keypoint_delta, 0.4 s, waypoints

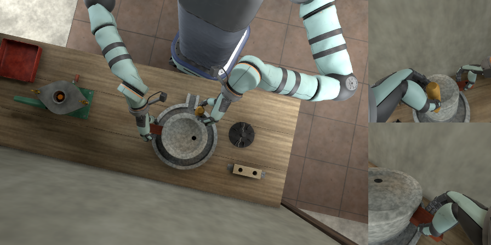R -97 939 36, 31 95 -9, -22 -2 -98, 32, tips 12 16 105, 17 60 106, 3 61 105. L 57 839 87, -59 80 3, 5 0 100, 22, tips 12 -20 105, 18 -55 105, 3 -55 106. Base. Camera 1076, 1 100 6, 100 -1 0

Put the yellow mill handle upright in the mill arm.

R487467510513499530497498466t500482500i500519500m500519500 L431491488498501475503501504t502486497i500509498m501506498 B500500500
